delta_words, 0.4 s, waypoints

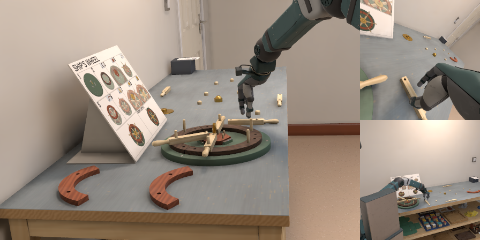R 180 376 1490, -8 100 -3, -24 1 97, 19, tips 15 23 124, 15 71 126, 6 43 74. Base. Camera 417, -2 25 97, 100 7 0

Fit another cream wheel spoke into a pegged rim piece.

R down 24 near 1 tipaway 0 open 1t500500500i499499500m500500500 B500500500
